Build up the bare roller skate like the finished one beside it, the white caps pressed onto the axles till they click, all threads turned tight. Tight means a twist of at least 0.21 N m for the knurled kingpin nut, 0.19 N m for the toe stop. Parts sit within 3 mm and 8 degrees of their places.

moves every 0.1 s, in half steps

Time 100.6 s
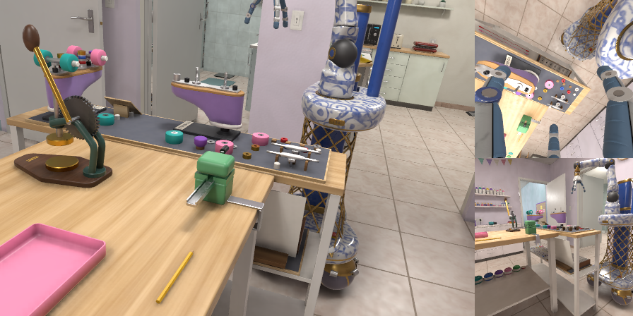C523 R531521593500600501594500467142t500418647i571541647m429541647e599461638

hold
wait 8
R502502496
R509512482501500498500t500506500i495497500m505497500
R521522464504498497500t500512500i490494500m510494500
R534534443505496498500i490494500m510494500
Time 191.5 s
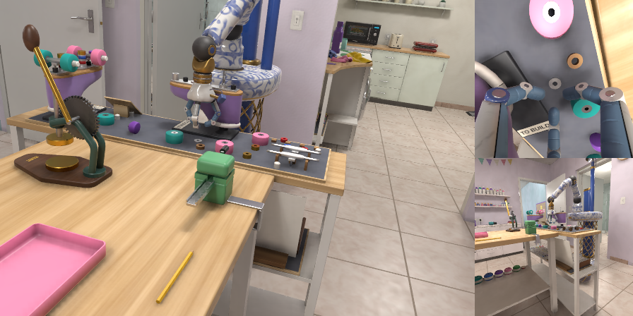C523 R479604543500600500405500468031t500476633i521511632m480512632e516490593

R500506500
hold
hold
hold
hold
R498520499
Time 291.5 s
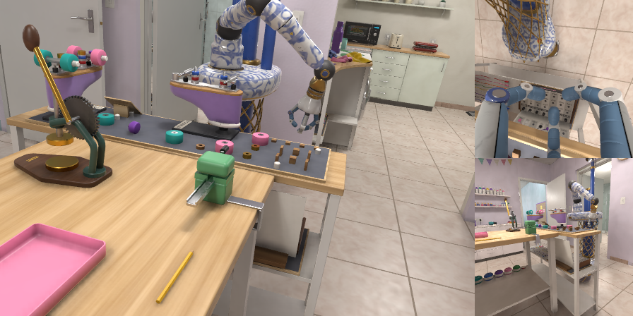C523 R572615593482596519575526439029t500477632i519511632m481511632e520504587

R530534520492502520500
R538544527484502530500
R541548530474502536500
R542548531463502537500
R541548530453502534500
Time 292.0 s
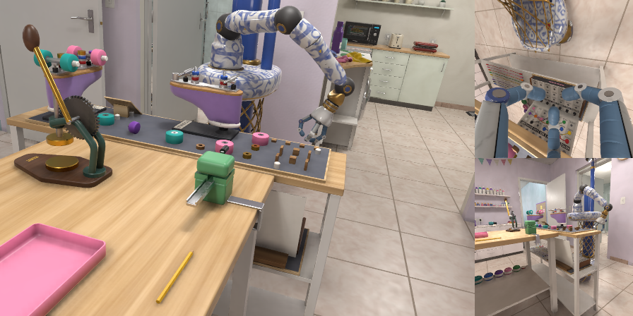C523 R583628599453588498564532430029t500477632i519511632m481511632e548517598

R536544530446500526500
R533540528442498517500e590558596
R531538527439496509500
R530540525438492502500
R530538525440490494500
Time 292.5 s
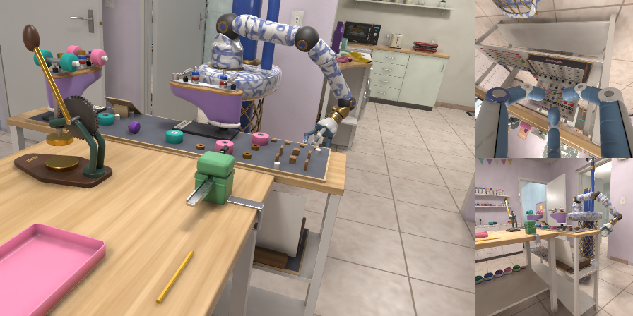C523 R591639605445569452563497423029t500477632i519511632m481511632e571533625

R527538525442488486500
R527538525445486480500
R526538523451486477500
R526536520460486477500
R524532519468488479500
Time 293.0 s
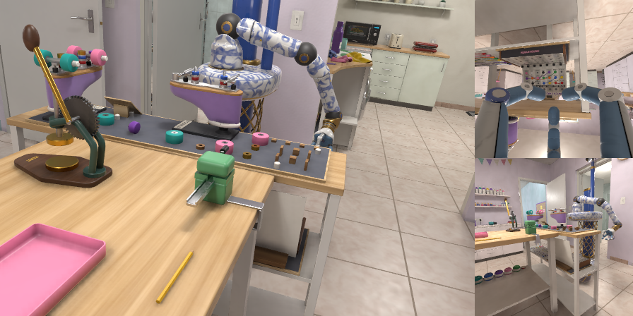C523 R599648611463548420566453441029t500477632i519511632m481511632e577550649

R520528517476490481500
R516524513482490486500
R508512506492494494500
hold
hold
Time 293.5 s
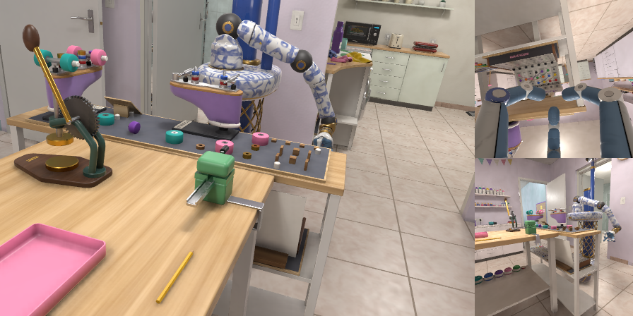C523 R602652613471542414564442450029t500477632i519511632m481511632e575559657

R500500500
hold
R500504500
R500510500e498512495
R500518500e501518494
R498524499e501522498
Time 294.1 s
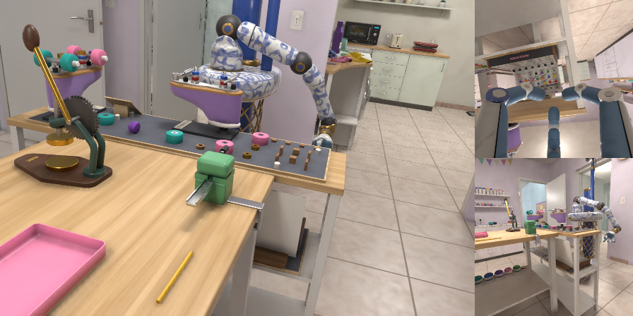C523 R602655613471542414564442450029t500477632i519511632m481511632e575561657

R498528499e500528500
R500532500e500534500
R500540500e500542500
R500546500e499548502
R499550502e496552503
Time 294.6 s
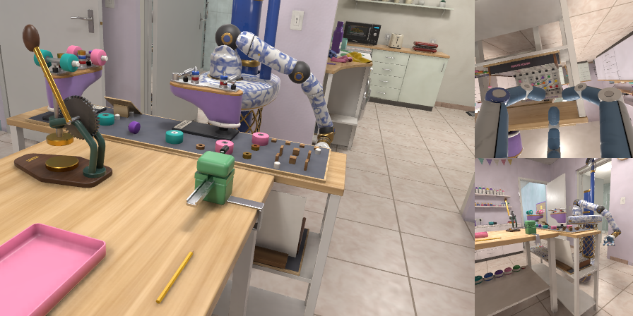C523 R602665613471542414564442450029t500477632i519511632m481511632e575572657

R500546500e497548501
R500542500e499544502
R500540500e500540500
R500538500e501538498
R500538500e500538500
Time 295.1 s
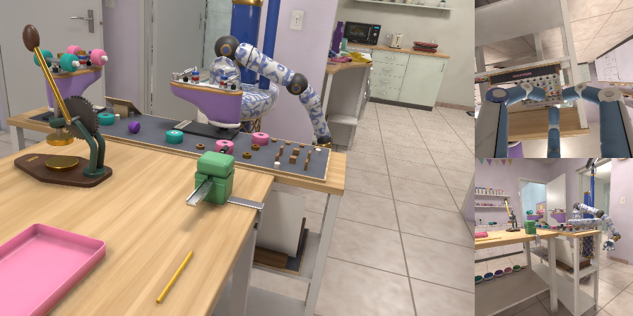C523 R602677613471542414564442450029t500477632i519511632m481511632e575585657

R500538500e500536500
R500538500e500538500
R500538500e500538500
R500540500e500540500
R498540499e501538498
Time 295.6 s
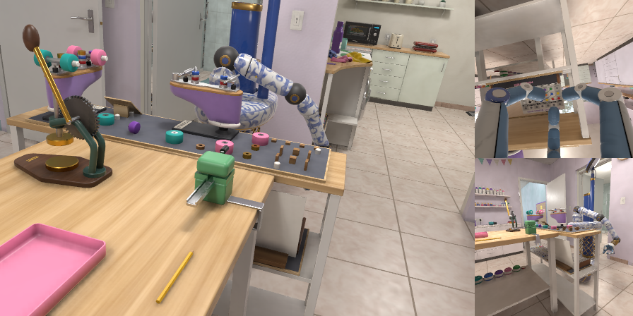C523 R602689613471542414564442450029t500477632i519511632m481511632e575596657

R498540499e500540500
R500536500e500536500
R500534500e500536500
R500532500e500534500
R500536500e500536500
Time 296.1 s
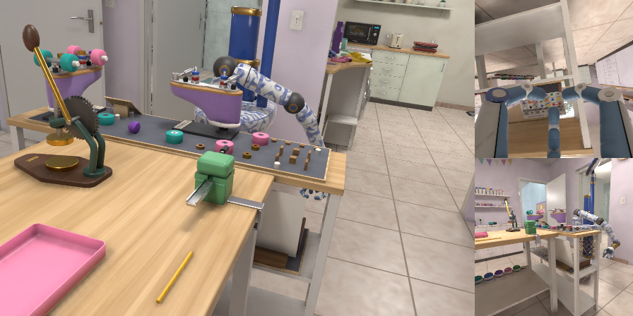C523 R602699613471542414564442450029t500477632i519511632m481511632e575606657

R500538500e500538500
R500538500e500538500
R500536500e500538500
R500534500e501534498
R500534500e503534499
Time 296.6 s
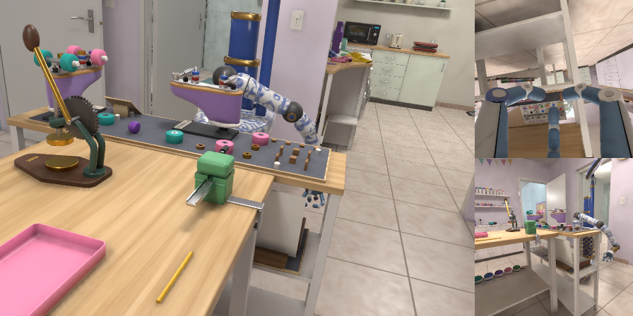C523 R602709613471542414564442450029t500477632i519511632m481511632e575617657

R500540500e500540500
R500540500e500540500
R500540500e500540500
R500542500e500542500
R500542500e500542500
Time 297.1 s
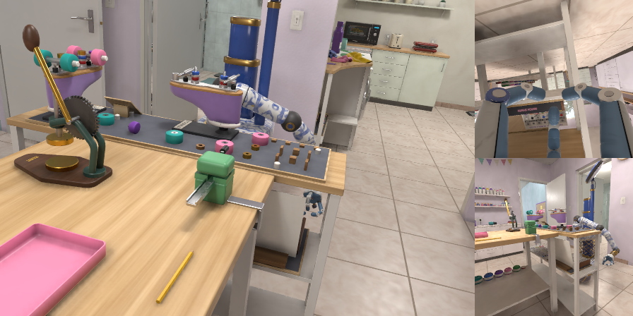C523 R602721613471542414564442450029t500477632i519511632m481511632e575628657

R500540500e500542500
R500540500e500540500
R500540500e500540500
R500540500e500540500
R500538500e500538500
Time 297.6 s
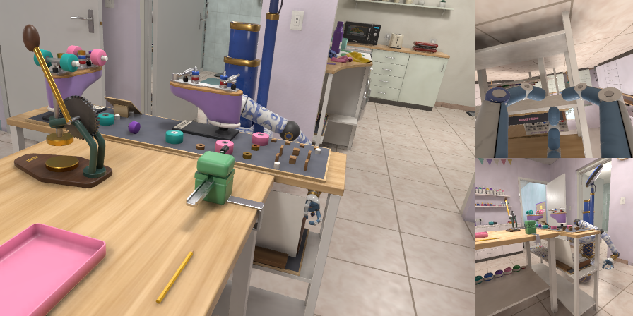C523 R602732613471542414564442450029t500477632i519511632m481511632e575640657

R500538500e500538500
R500538500e500538500
R497538501e500538500
R500536500e500534500
R500536500e501536498
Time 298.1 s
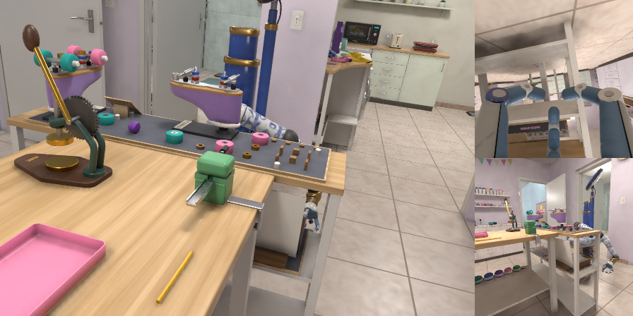C523 R602743613471542414564442450029t500477632i519511632m481511632e575650657

R500536500e501536498
R500532500e503532499
R500526500e505524498
R500520500e504520497
R500514500e501514498
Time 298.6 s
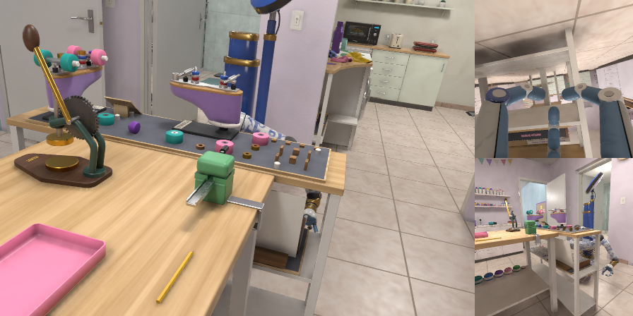C523 R602751613471542414564442450029t500477632i519511632m481511632e576658657

R500508500
hold
hold
hold
hold
R500506500e500508500
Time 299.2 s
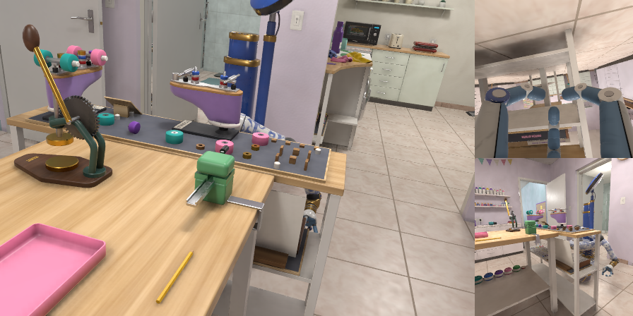C523 R602752613471542414564442450029t500477632i519511632m481511632e575659657

R500520500e500520500
R500532500e500532500
R500542500e499544502
R500552500e495556504
R498552499e496554503
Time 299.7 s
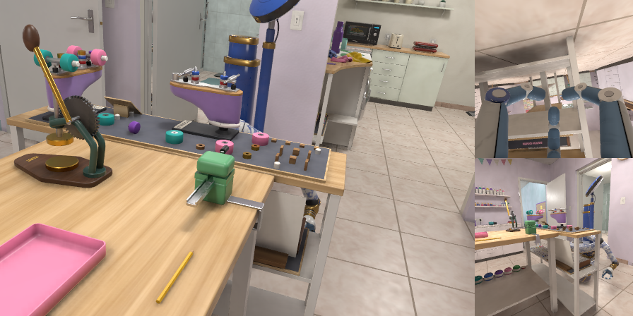C523 R602762613471542414564442450029t500477632i519511632m481511632e575669657

R500542500e500542500
R500540500e500542500
R500538500e500538500
R500538500e501536498
R500540500e501540498
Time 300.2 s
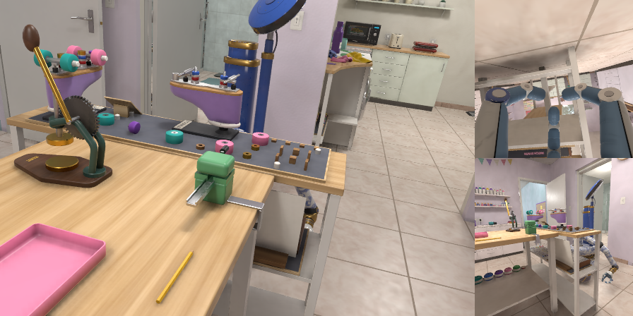C523 R602774613471542414564442450029t500477632i519511632m481511632e575681657

R500540500e500542500
R500538500e500540500
R500538500e500538500
R500536500e502536501
R500530500e504528497
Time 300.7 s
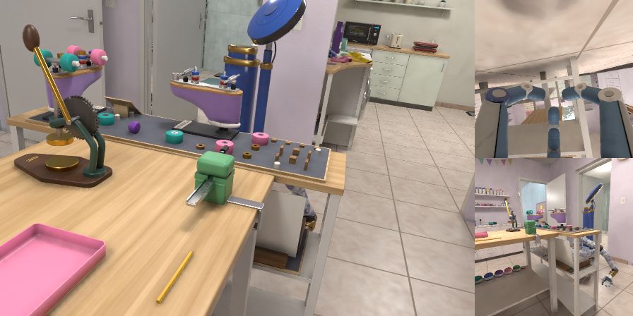C523 R602785613471542414564442450029t500477632i519511632m481511632e575692657

R500518500e505516496
hold
hold
hold
hold
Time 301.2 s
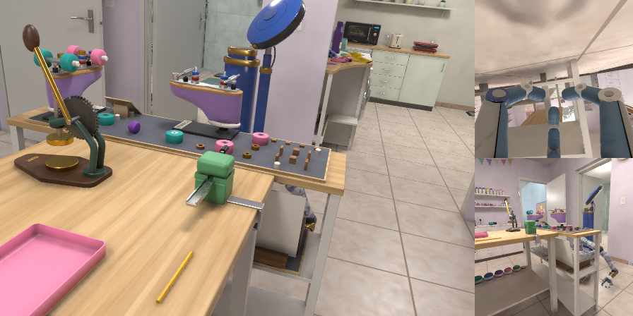C523 R602787613471542414564442450029t500477632i519511632m481511632e575694657

hold
B495497500
B485492500
B473486500
B463480500
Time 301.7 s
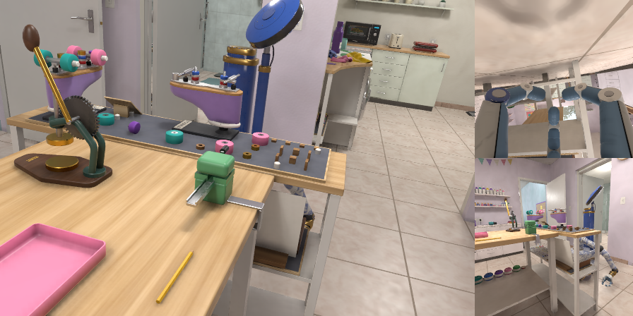C523 R601787622471542414564442450029t500477632i519511632m481511632e574694664

B456475500
B450473500
B448472500
B449472500
B453474500
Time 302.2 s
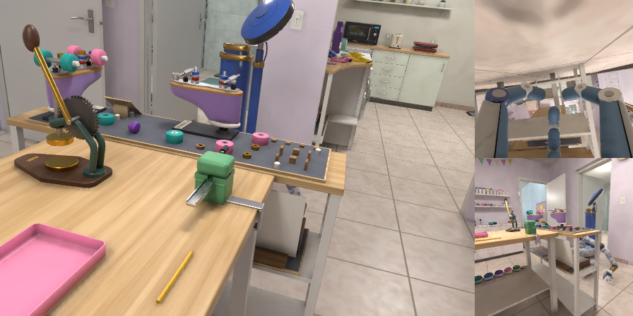C523 R595787653471542414564442450029t500477632i519511632m481511632e569694694

B459478500
B469483500
B480489500
B491495500
hold
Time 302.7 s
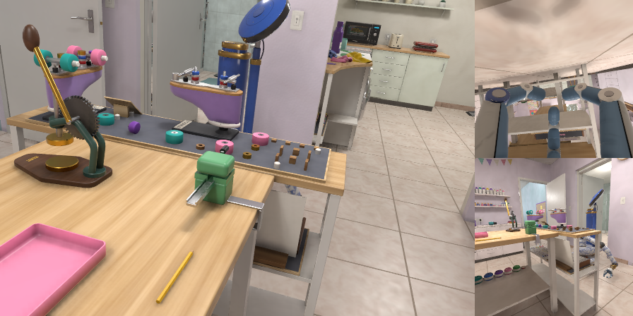C523 R593787667471542414564442450029t500477632i519511632m481511632e566694711

hold
hold
hold
R500502500
R500514500e500514500
R500526500e500526500
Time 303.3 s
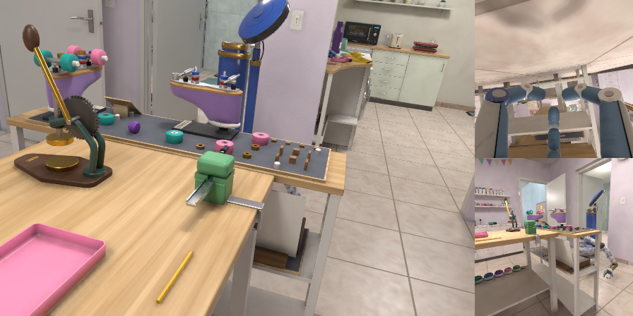C523 R593790667471542414564442450029t500477632i519511632m481511632e566695711

R500526500e501524498
R500512500
hold
hold
hold
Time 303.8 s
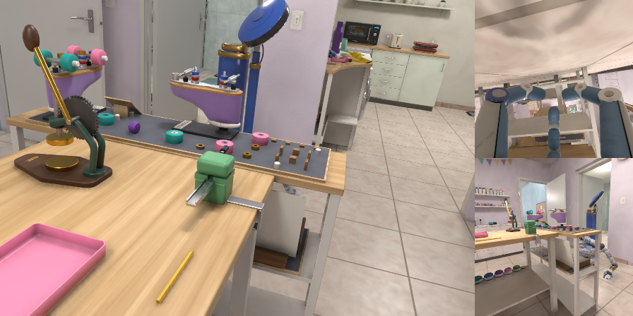C523 R593792667471542414564442450029t500477632i519511632m481511632e566699711

R486496479499502506500t500499500i501501500m499501500
R471492456500502513500t500494500i506504500m494503500
R460488439501502521500t500489502i511506503m489506503
R448484426501504525500t500487507i514508510m486508510
R439482421502506526500t500484514i516509514m484509514
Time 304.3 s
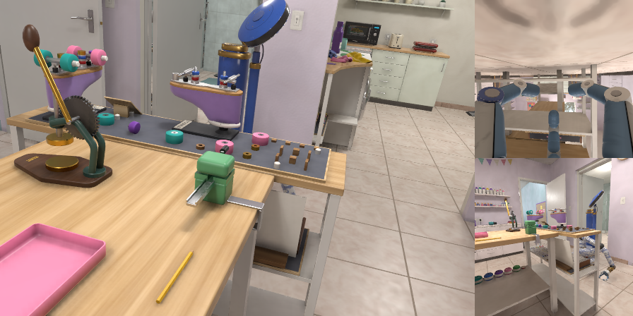C523 R582789652462537415572454448054t500466637i531518639m469518639e566696703

R434482423502506526500t500483512i516509511m484510511
R430482426503506529500t500481507i516509505m484509505
R429482429505506530500t500482501i516509501m484509501
R425482432505508530500t500481500i516509500m484509500e483490446
R420484436506508528500t500480499i516510500m484510500e481492445
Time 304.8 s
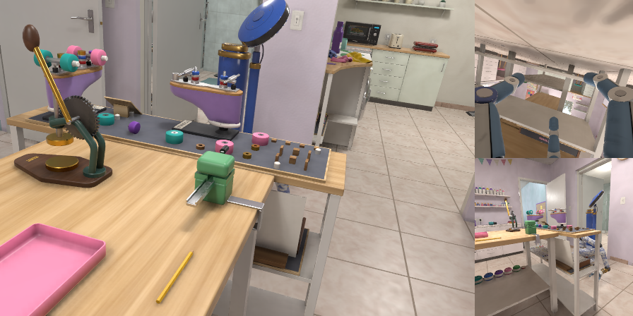C523 R561784632448528419578477442110t500437647i555532647m445532647e563692688

R417486439508506529500t500484501i516510500m484510500e479490449
R415486442509508530500t500484500i514508500m486508500
R412486448512508529500
R409486453512508529500
R408488457514508530500
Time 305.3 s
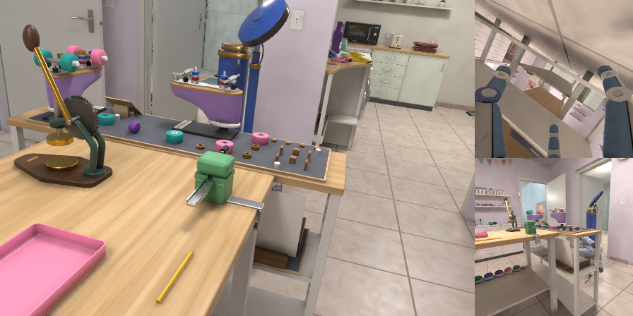C523 R536780617436520426577506436142t500418647i572541647m428541647e557689675

R405490462517510529500
R402490467517510527500
R400492471517508527500
R400496475520510526500
R399498481520510526500
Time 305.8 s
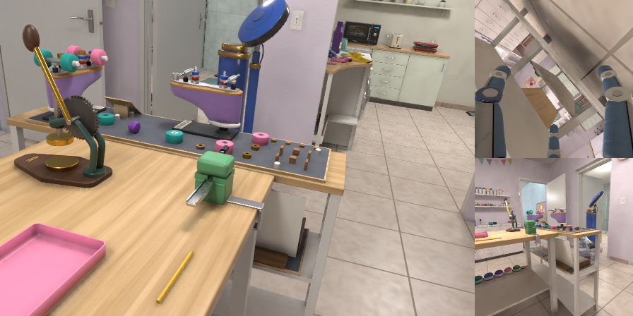C523 R508778609426514435565537434142t500418647i571541647m429541647e549689664

R397498489522510527500e465508464
R397500494525510526500e459508461
R399504499526510523500
R398506506526510523500
R400508511526510523500
